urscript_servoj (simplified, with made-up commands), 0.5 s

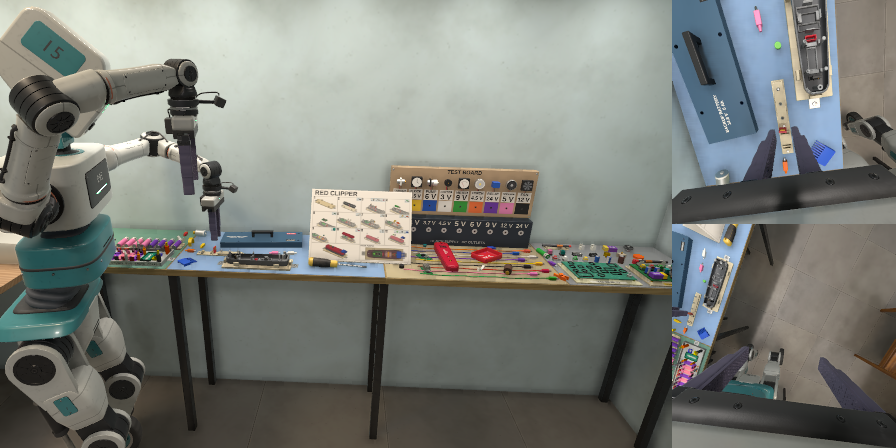R joints 152 29 -124 88 -39 97 -134, 404 -173 425, 0 0 -100, 0 -100 0, 128. L joints 98 62 -109 108 90 -78 30, 428 314 81, -1 0 -100, -27 -96 0, 29. Torso joints 382. Base. Camera 510 -1259 712, 23 91 -35, 97 -23 2
right: servoj([2.6568, 0.5033, -2.1564, 1.5286, -0.6785, 1.7017, -2.3435])
right: rq_move(0)
left: servoj([1.7132, 1.0908, -1.9000, 1.8918, 1.5730, -1.3642, 0.5209])
left: rq_move(197)
set_torso([0.382])
set_base([0.000, 0.000, 0.0000])

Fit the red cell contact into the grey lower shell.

right: servoj([2.6574, 0.5028, -2.1567, 1.5295, -0.6793, 1.7010, -2.3430])
left: servoj([1.6709, 1.1076, -1.9128, 1.8931, 1.5358, -1.3169, 0.5135])
set_base([0.000, 0.000, -0.0003])
